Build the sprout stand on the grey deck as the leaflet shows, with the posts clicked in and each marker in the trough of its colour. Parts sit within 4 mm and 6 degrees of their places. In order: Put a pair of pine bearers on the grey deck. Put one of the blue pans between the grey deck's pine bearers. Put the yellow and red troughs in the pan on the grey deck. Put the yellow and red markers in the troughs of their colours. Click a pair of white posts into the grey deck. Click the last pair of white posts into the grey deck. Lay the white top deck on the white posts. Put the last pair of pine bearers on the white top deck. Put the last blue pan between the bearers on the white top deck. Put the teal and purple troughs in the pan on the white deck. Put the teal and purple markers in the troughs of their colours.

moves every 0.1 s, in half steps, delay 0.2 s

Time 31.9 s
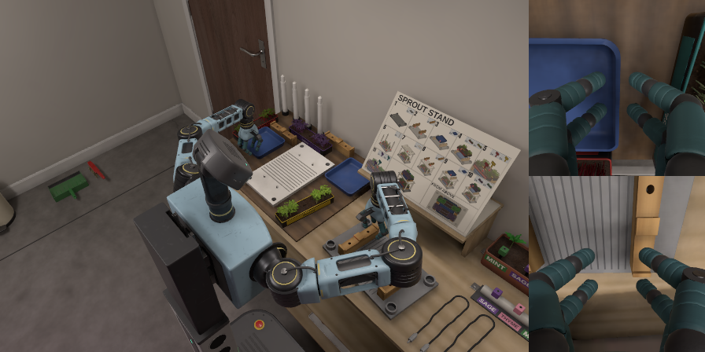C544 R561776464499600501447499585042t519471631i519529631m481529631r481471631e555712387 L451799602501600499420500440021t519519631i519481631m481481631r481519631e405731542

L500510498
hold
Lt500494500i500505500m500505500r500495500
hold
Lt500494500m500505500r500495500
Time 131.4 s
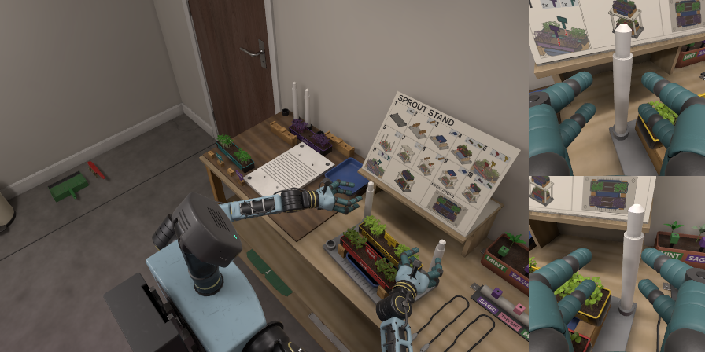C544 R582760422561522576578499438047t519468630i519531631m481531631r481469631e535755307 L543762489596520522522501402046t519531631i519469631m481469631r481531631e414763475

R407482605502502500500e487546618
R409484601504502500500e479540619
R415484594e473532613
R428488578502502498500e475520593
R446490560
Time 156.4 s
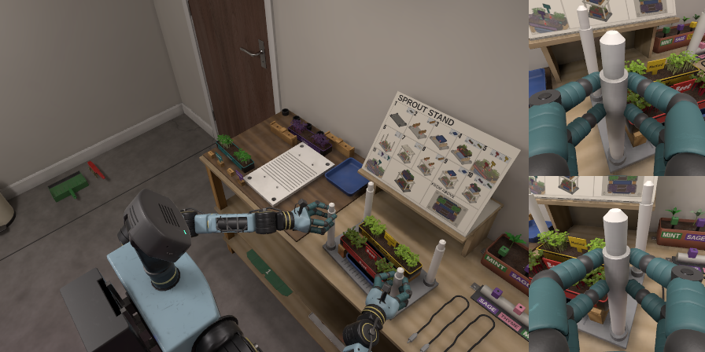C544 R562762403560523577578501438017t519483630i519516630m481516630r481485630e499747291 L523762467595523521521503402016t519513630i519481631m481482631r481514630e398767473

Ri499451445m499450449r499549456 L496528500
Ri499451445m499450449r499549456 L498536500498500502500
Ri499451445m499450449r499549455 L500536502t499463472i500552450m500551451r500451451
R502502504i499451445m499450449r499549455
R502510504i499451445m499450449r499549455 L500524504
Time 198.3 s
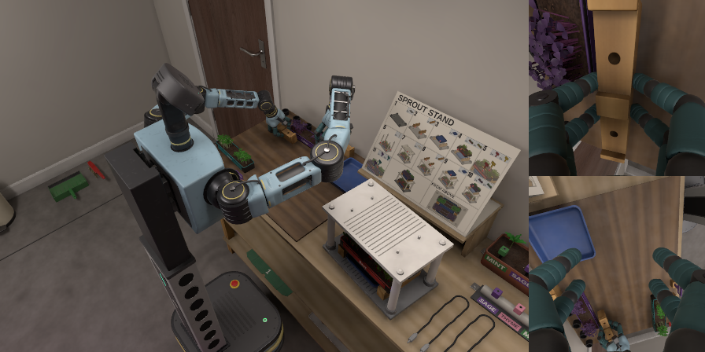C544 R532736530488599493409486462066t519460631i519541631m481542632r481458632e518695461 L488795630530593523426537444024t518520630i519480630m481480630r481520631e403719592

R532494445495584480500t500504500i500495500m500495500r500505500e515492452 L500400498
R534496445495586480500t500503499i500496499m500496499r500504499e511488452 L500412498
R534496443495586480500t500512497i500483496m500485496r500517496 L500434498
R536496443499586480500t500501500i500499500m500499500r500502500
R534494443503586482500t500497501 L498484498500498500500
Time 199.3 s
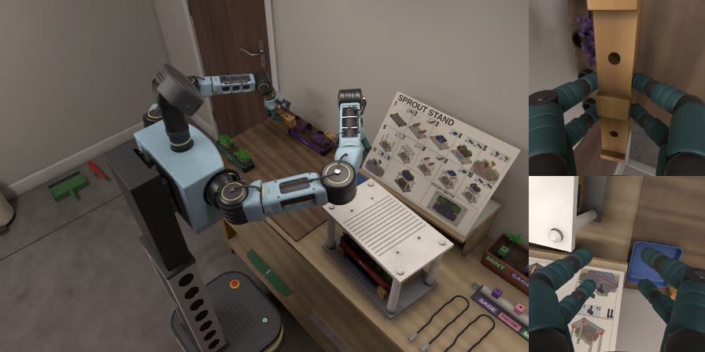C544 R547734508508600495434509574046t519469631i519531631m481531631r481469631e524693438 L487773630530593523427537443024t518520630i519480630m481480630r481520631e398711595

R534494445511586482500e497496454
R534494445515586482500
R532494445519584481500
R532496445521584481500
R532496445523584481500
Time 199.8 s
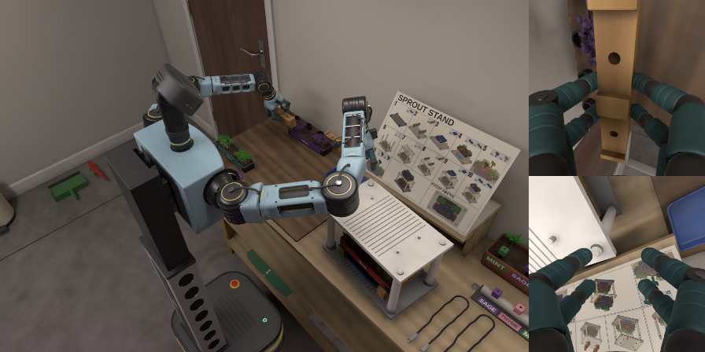C544 R556733496520598495498505600046t519469631i519531631m481531631r481469631e523693426 L487773630530593523427537443024t518520630i519480630m481480630r481520631e398711595

R534494445523584481500
R535494447523584481500
R534494445524582483500
R534496445528582483500e489502462
R534496445532580483500
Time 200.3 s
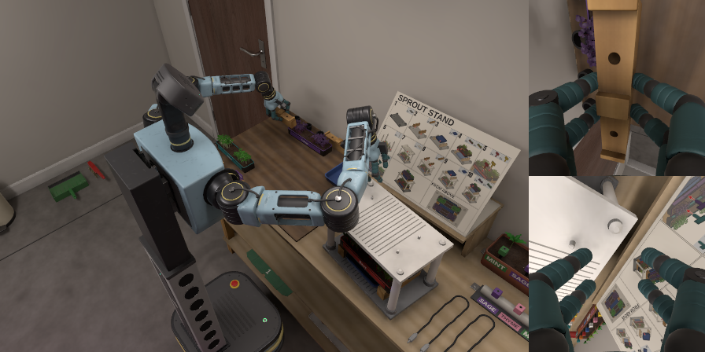C544 R563732486530595496550488586046t519469631i519531631m481531631r481469631e522695417 L487773630530593523427537443024t518520630i519480630m481480630r481520631e398711595

R534494445534580483500
R532494445536580483500
R533494447536578483500
R531496449534574483500
R527496457528564485500
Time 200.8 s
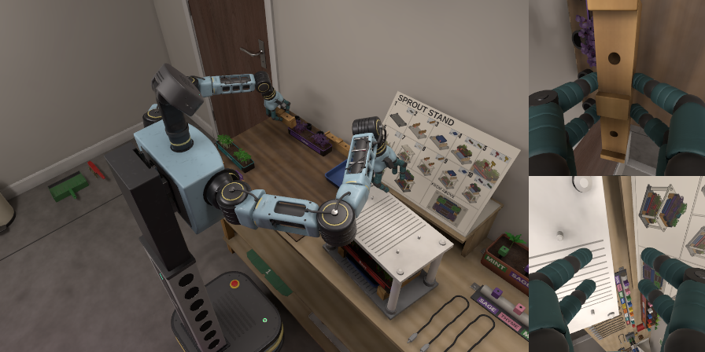C544 R571732474539592498585465539046t519469631i519531631m481531631r481469631e518696408 L487773630530593523427537443024t518520630i519480630m481480630r481520631e398711595

R521496465522552487500
R513498476516536492500
hold
hold
hold
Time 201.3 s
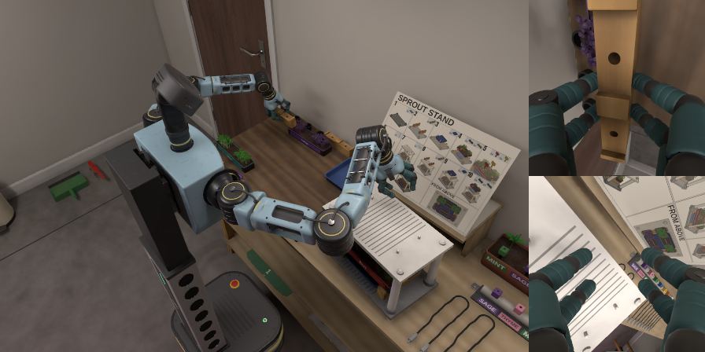C544 R576731466547588497588453494046t519469631i519531631m481531631r481469631e515698401 L488773630530593523427537443024t518520630i519480630m481480630r481520631e398711595

hold
hold
hold
R496498500 L498498500
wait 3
B500500501
B499503509
B496509525
B494516542
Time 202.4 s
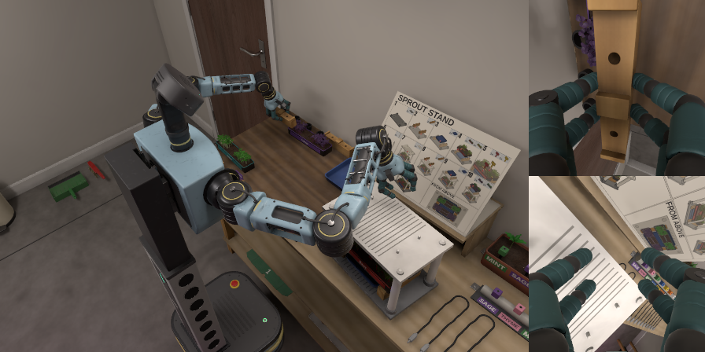C544 R576731466547588497588453494046t519469631i519531631m481531631r481469631e515698402 L487773630530593523427537443024t518520630i519480630m481480630r481520631e398711595

Lt501472486i499540475m499541474r499458471 B491522556
B490525565
B489526569
B490525567
B491522559
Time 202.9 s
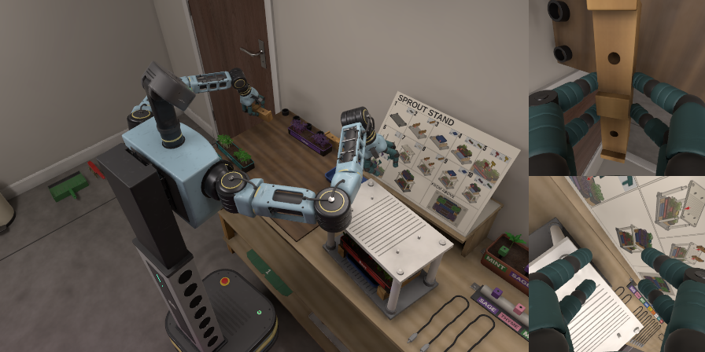C544 R567731498547588504588453508046t519469631i519531631m481531631r481469631e517698424 L454773646525593527436537432024t519520630i519480630m481480630r481520631e371711597

B493517547
B495511530
L502498496 B498505514
B502504512
B505508525
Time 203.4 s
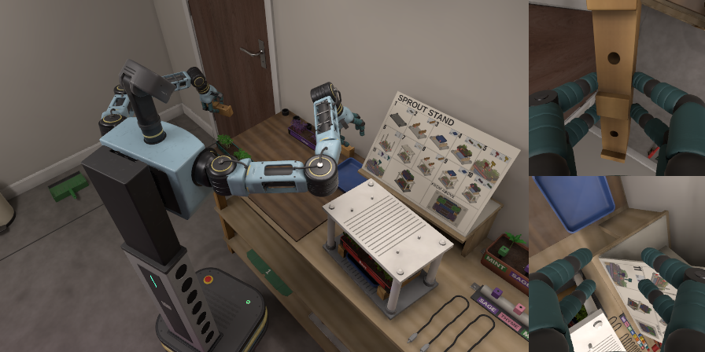C544 R548731534545588513585453525046t519469631i519531631m481531631r481469631e514698452 L408773657520593532451538421024t519520630i519480630m481480630r481520631e337711593

B508514544
B509518558
L488502504 B511521567
B511523569
B511522565
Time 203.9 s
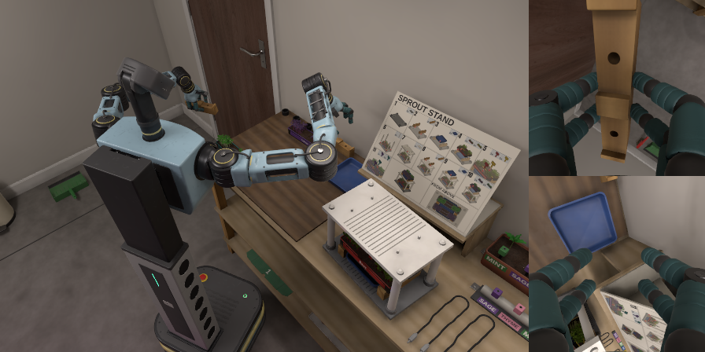C544 R539731556543588518582453534046t519469631i519531631m481531631r481469631e514698471 L387773663516593534460537416024t519520630i519480630m481480630r481520631e322711592

B509518556
B507513544
B504508527
hold
hold
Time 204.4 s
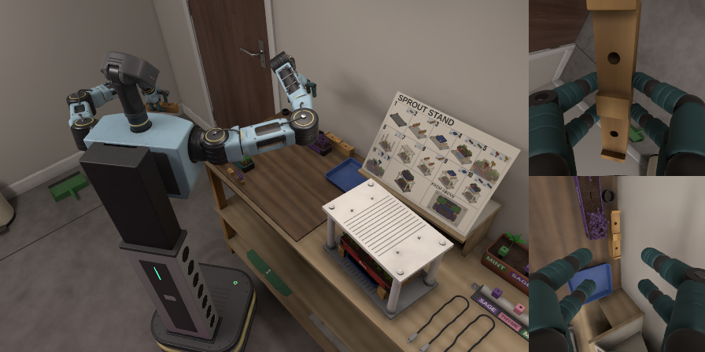C544 R510731598538588527572453552046t519469631i519531631m481531631r481469631e505698510 L337773668508593536480537409024t519520630i519480630m481480630r481520631e291711583

hold
hold
hold
hold
hold
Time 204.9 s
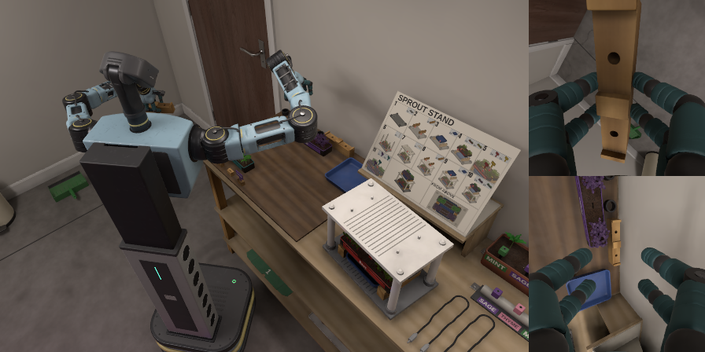C544 R510731599538588528571453552046t519469631i519531631m481531631r481469631e505698510 L337773668508593537480537409024t519520630i519480630m481480630r481520631e291711583

hold
hold
hold
hold
R520516497
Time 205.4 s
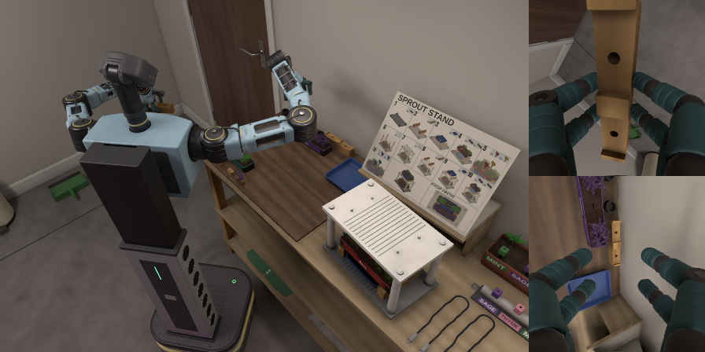C544 R510731599538588528571453552046t519469631i519531631m481531631r481469631e505698510 L337773668508593537480537409024t519520630i519480630m481480630r481520631e291711583

R544536497
R574560494 Lt499473487
R592576493
R598590493
R598600493
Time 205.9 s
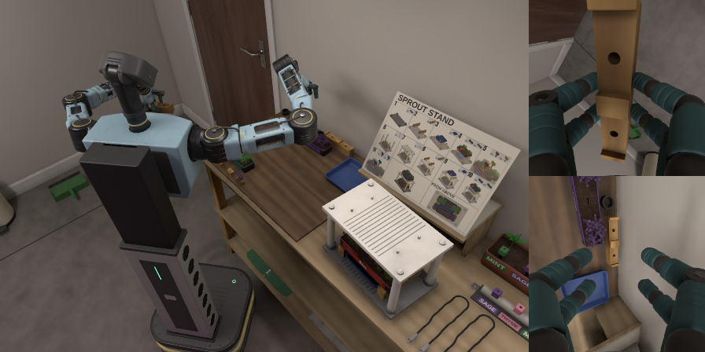C544 R518738599538588527572453552046t519469631i519531631m481531631r481469631e506699509 L337773668508593537480537409024t518520630i519480630m481480630r481520631e291711583

R590608493
R584612494
R576618494
R572620494
R566620494e491528534
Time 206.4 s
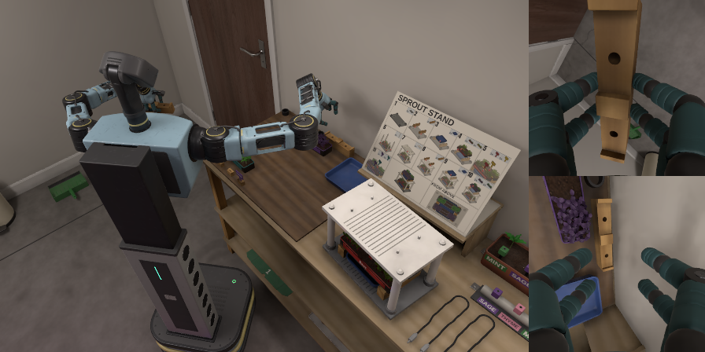C544 R537760598538589527572454552046t519469631i519531631m481531631r481469631e506704507 L337773668508593537480537409024t518520630i519480630m481480630r481520631e291711583

R562614494
R550594495
R538574495
R522544495
hold
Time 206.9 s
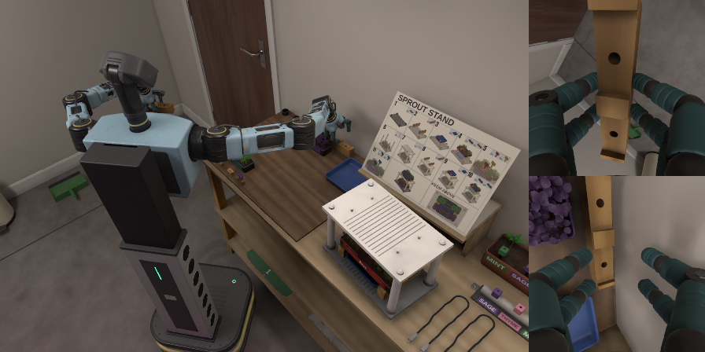C544 R552784598538589527572454552046t519469631i519531631m481531631r481469631e503711515 L337773668508593537480537409024t518520630i519480630m481480630r481520631e291711583

hold
hold
hold
R506516488
R513536480
R513554478
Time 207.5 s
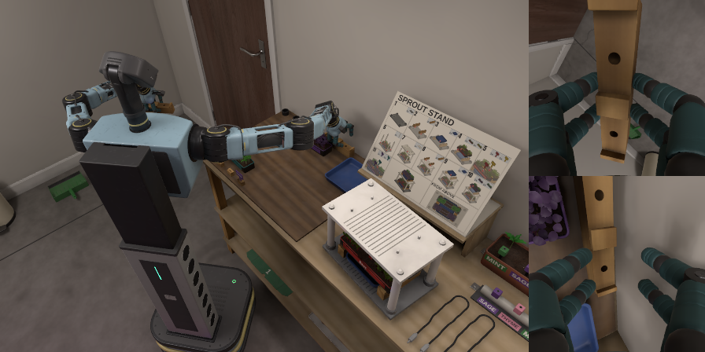C544 R553787598538588528571453552046t519469631i519531631m481531631r481469631e503712516 L337773668508593537480537409024t518520630i519480630m481480630r481520631e291711583

R508558486
R502550492
R498538496t500505500i500495500m500495500r500505500
R498522496
R496510498t500506500i500495500m500495500r500505500
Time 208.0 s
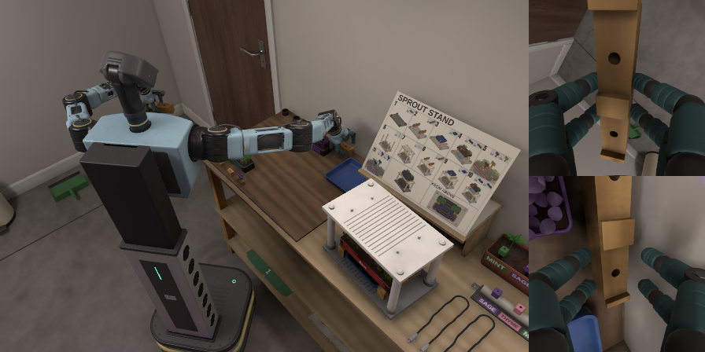C544 R555798595538588528571453552046t519469631i519531631m481531631r481469631e501717518 L337773668508593537480537409024t518520630i519480630m481480630r481520631e291711583

Rt500506500i500495500m500495500r500506500
Rt500506500i500495500m500495500r500506500
Rt500501500i500498500m500498500r500506500
Rt500506498i500491498m500492498r500509498
Rt500518493i500474490m500474490r500525490
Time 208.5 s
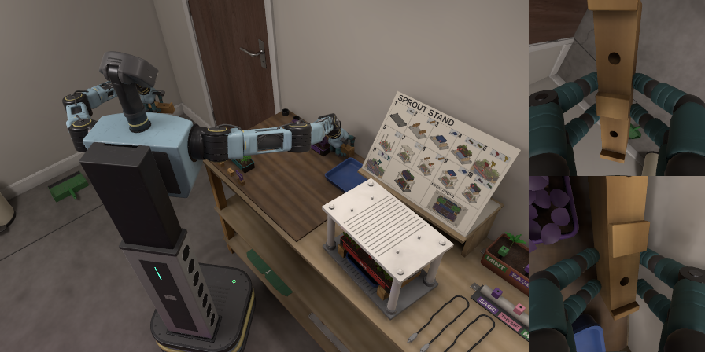C544 R555800595538588528571453552033t519476632i519525631m481525631r481476631e501718519 L337773668508593537480537409024t518520630i519480630m481480630r481520631e291711583

Rt500528487i500460478m500460478r500539478
Rt500529485i500458474m500458474r500541473
Ri500460475
Rm500460475 Lt501473487i499540476m499541474r499458470
R498494498i500460475r500540474 L500496494500502500500
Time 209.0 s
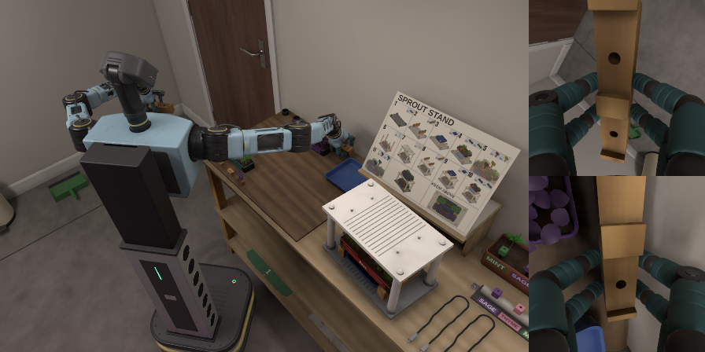C544 R555800595538588528571453552024t519480630i519520630m481520630r481480630e501718519 L337773668508593537480537409024t518520630i519480630m481480630r481520631e291711583

R498478498 L509488480498512502500
R498458498 L521476459498526502500
R500434498 L538460435496542504500
R494414498500498500500 L552448415494556506500
R480400497498490500500 L559440400492566508500
R458396495494480502500 L565436394490572510500
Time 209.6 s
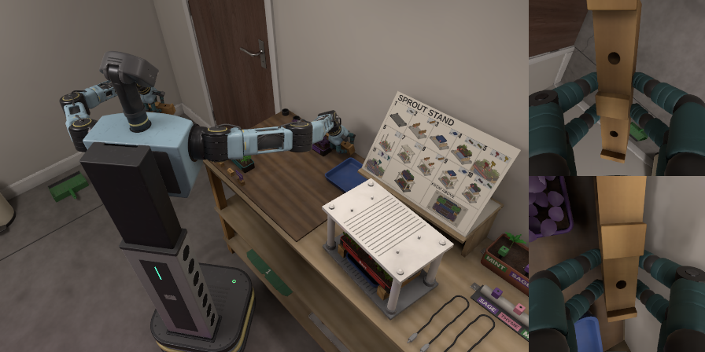C544 R555795595538588527571453552024t519480630i519520630m481520630r481480630e502716516 L340770663511593535469536412024t519520630i519480630m481480630r481520631e288709582

R428406492490464504500 L565436392490574510500
R400420491486452506500 L567436392490576508500e500476502
R382436489482442507500 L567436392492576506500e506474506
R374444488482438507500 L567436390494574504500
R372450488480436509500 L567436390496574500500
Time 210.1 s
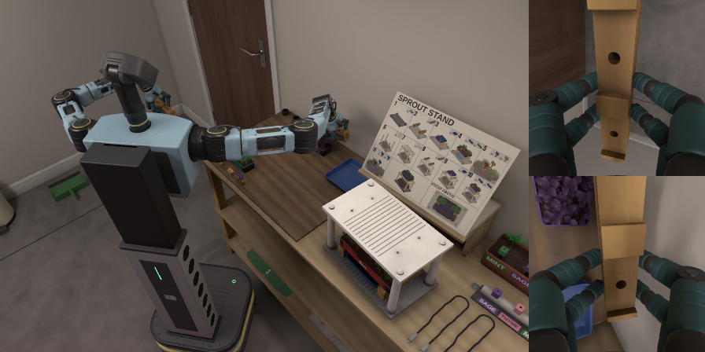C544 R545776594532590529562457566024t519480630i519520630m481520630r481480630e506708506 L354757641518596522428528437024t519520630i519480630m481480630r481520631e284705580

R370450488480436509500 L567436390498576496500
R370450490482436509500 L567434392498576494500
R370450490486436508500 L565436392498576492500
R370450490492434510500 L563438396498572492500
R370452488494434510500 L559442402498568494500e535482519
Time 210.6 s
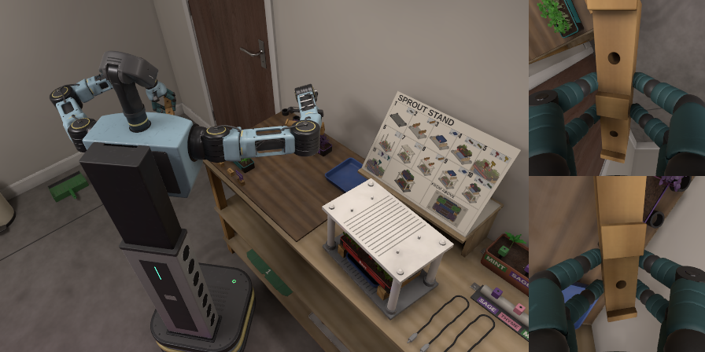C544 R516764592513595527523470593024t519480630i519520630m481520630r481480630e506704500 L370743616527596506405528487024t519520630i519480630m481480630r481520631e286701581

R370452488496434512500 L550452421498556496500e535484519
R370452488496434510500e500490514 L536464439498542496500e530486513
R370450490498432512500 L521478463498526496500
R370450490498432512500
R368450490502434512500
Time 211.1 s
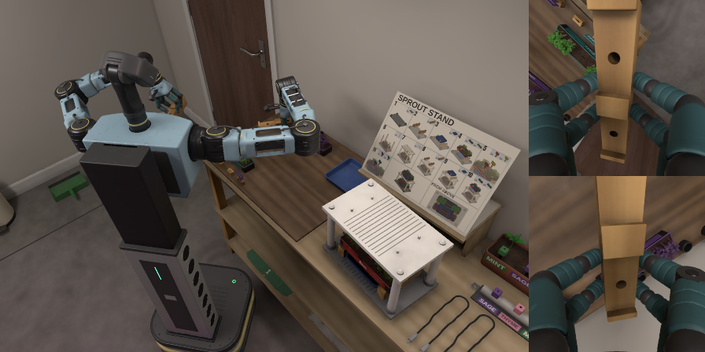C544 R489754589495597526480474594024t519480630i519520630m481520630r481480630e506702500 L381733599530595494409531526024t519520630i519480630m481480630r481520631e291698584

R370452490506434512500 L498498496
R370452488510436512500
R370452488512436514500
R370452488514436514500e493492544 Le502502500
R370452490514434514500e491492550
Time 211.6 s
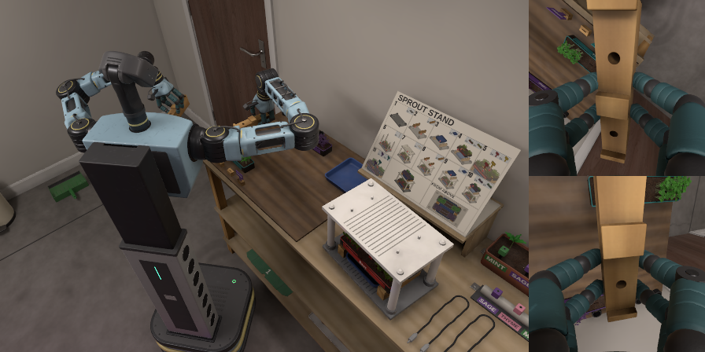C544 R465745588478595522445469577024t519480630i519520630m481520630r481480630e506701505 L381732598531595492410532529024t519520630i519480630m481480630r481520631e292698585

R376454490514438514500e488488554
R384456489512442514500e486496558
R404462491510454512500e487496548
R426472492508464510500
R456484495
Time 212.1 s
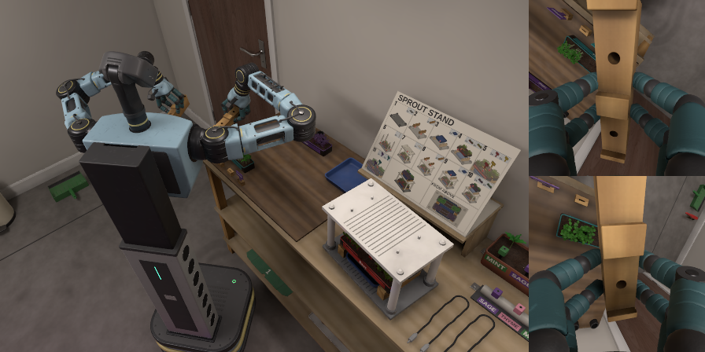C544 R437735586460590517419457540024t519480630i519520630m481520630r481480630e504699517 L381732598531595492410532529024t519520630i519480630m481480630r481520631e292698585

hold
hold
R498498498
hold
hold
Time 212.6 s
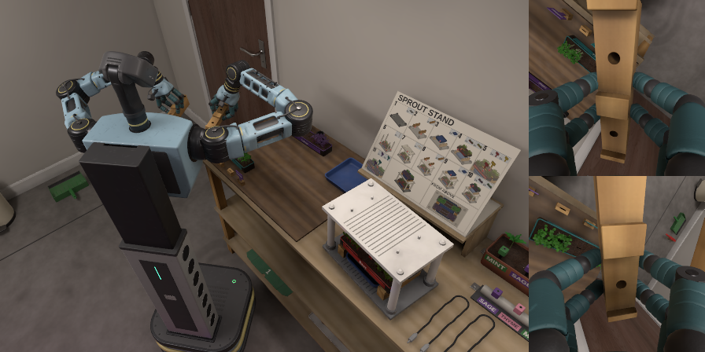C544 R429732585455588515417453528024t519480630i519520630m481520630r481480630e503699520 L381732598531595492410532529024t519520630i519480630m481480630r481520631e292698585

Rt500527487 B498498498
B494491492
B487480484
B480469475
L512496490502500502500 B474461467
B469454460
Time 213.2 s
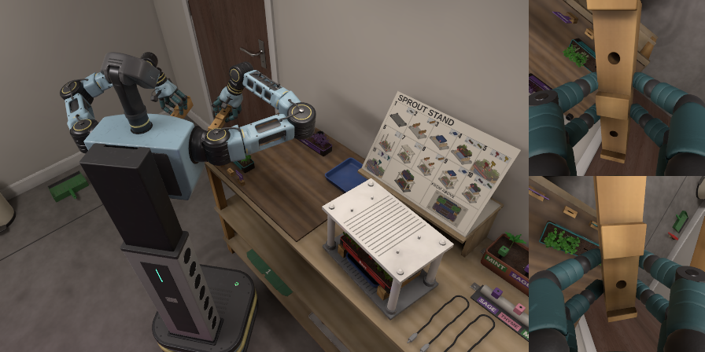C544 R438732578456588516418453532024t519480630i519520630m481520630r481480630e510699508 L390732592531595490411532533024t519520630i519480630m481480630r481520631e301698582

L502498496 B465449456
R498498498500498500500 B462445453
B461444452
B462445453
B464449456
